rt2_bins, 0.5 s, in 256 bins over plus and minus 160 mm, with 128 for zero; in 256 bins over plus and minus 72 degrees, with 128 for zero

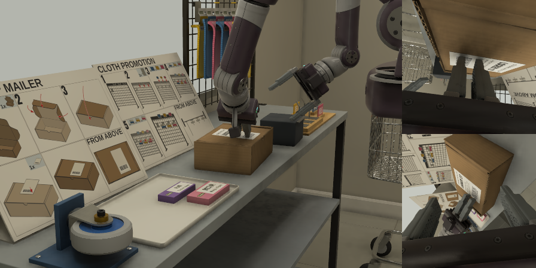R 409 -151 148, 61 56 -56, -56 -18 -81, 94. L 468 6 92, 13 -70 -70, 99 14 5, 14. Base. Camera -54 1307 415, 43 -87 -23, -90 -44 0

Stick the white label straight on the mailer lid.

0 128 128 128 128 128 128 0 123 174 174 128 128 128 87 128 128 128
